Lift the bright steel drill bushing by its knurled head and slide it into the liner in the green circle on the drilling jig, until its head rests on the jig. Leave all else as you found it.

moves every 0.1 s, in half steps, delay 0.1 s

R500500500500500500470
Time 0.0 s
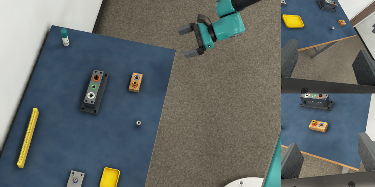C563 R544878498409538485482496598094 L524869341453527584570453554094

R494502491501498498500
R487502476501496498500
R474504457501494496500
R461508437501492491500
R451510420502488489500
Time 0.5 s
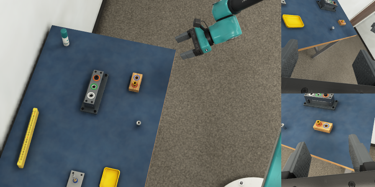C563 R537879487411542480476496597064 L524869341453527584570453554094

R447510412502486489500
R445510411502486489500
R443512407504486488500
R446512409504486488500
R444512408502486489500
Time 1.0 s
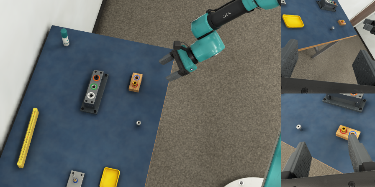C563 R524882465419551471465496593064 L524869341453527584570453554094

R444516408502486489500
R445522411504486488500
R448532413504488488500
R449542416504488488500
R453552424502486489500
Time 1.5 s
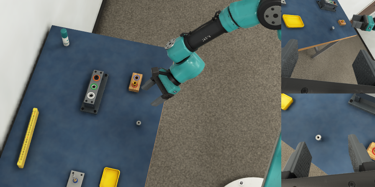C563 R509889441429560463453498588064 L524869341453527584570453554094

R461556434504488491500
R471552451503490492500
R481538465502494494500
R489524480501496496500
hold
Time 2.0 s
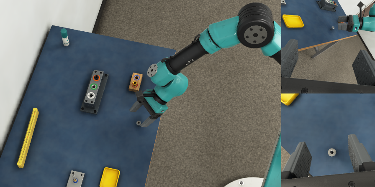C563 R502901428436565459445500584064 L524869341453527584570453554094

hold
hold
hold
R496514502500500500494
R496526502500500500482
R496532502
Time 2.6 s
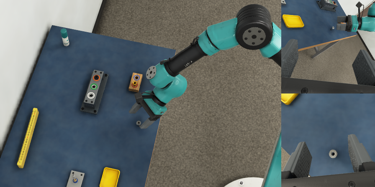C563 R501903428437565458445500584055 L524869341453527584570453554094

R496532502500500500487
R497528501
R498518499
hold
hold
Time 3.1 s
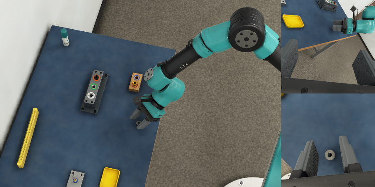C563 R500910429437565458445500584038 L524869341453527584570453554094

hold
R499500502499500502472
hold
hold
R501500498
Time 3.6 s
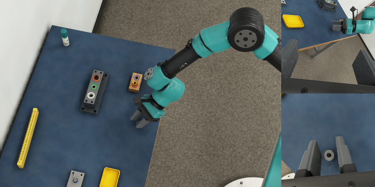C563 R500910429436565458445500584019 L524869341453527584570453554094

hold
hold
R500496500501500498493
R500490500
R499478502
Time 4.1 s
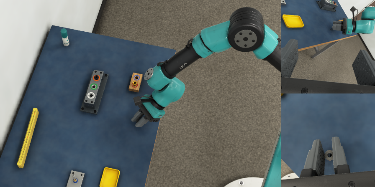C563 R500909429437565458445500584017 L524869341453527584570453554094

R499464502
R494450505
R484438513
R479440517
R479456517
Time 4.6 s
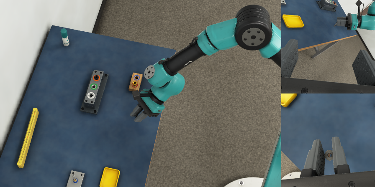C563 R498897431437565458445500584017 L524869341453527584570453554094

R485476511
hold
hold
hold
R488500511499502502500
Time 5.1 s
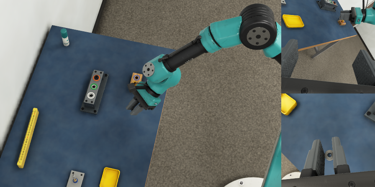C563 R496892433437565458445500584017 L524869341453527584570453554094

R473500525499504502500
R453500540498506503500
R436498553499508504500
R426500565498508506500
R421498569498508506500
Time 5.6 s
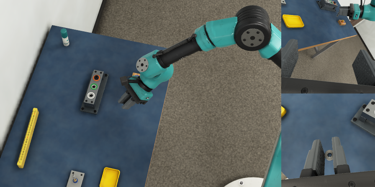C563 R484892442433563461449500586017 L524869341453527584570453554094

R417498571497510508500
R419498568497512508500
R422500568497510505500
R431502557498508506500
R449512545499508504500
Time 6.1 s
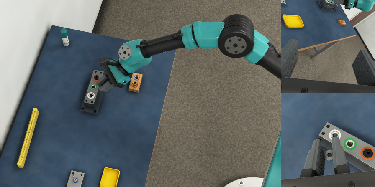C563 R463891461427558464456500590017 L524869341453527584570453554094

R471520528498506503500
R488512511
R496504502
hold
hold
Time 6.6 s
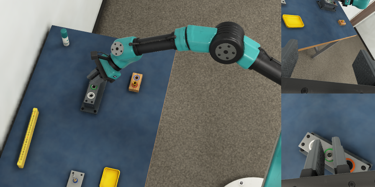C563 R457894466425556466459500591017 L524869341453527584570453554094

R498500496
R494502491
hold
R498504499
R500506500
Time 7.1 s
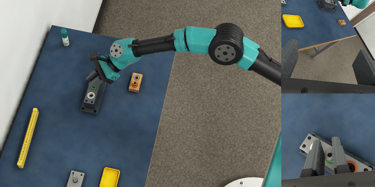C563 R456895465425556466459500591017 L524869341453527584570453554094

R500510500
R500512500
R500516500
R500516500
R500516500
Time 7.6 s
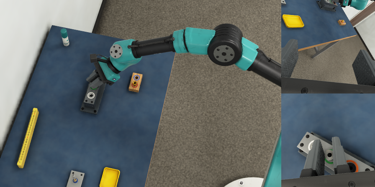C563 R456898465425556466459501591017 L524869341453527584570453554094

R500516500
R500512500
R500508500
R500506500
hold
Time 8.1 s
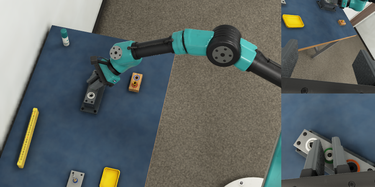C563 R456901465425556466459500591017 L524869341453527584570453554094

hold
R500504500500500500515
hold
hold
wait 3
R499494502
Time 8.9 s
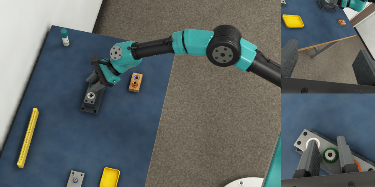C563 R456901464425556466459500591032 L524869341453527584570453554094

R499482502
R507462505
R522446510
R537444516500500500528
R548446521
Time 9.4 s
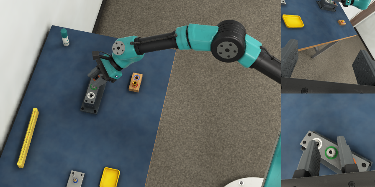C563 R461891467425556466459500591034 L524869341453527584570453554094

R546458522
R535472517
R522484508
hold
hold
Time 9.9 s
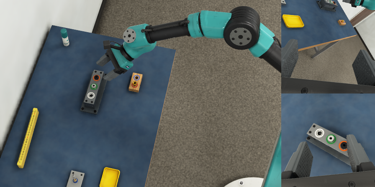C563 R469883470425556466459500591060 L524869341453527584570453554094

hold
hold
hold
hold
hold
